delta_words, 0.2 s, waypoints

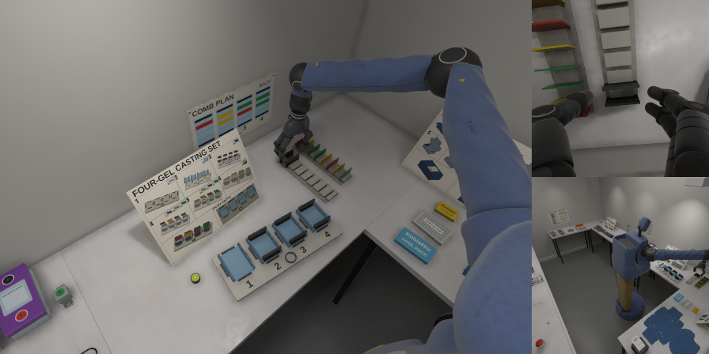R 157 918 918, 1 100 0, -85 0 -53, 89, tips 0 -57 176, 15 55 178, -15 55 178. Base. Camera 1001, 4 77 64, 100 -5 0

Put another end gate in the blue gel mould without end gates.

R down 36 near 2 open 5t500497500i500503500m500503500
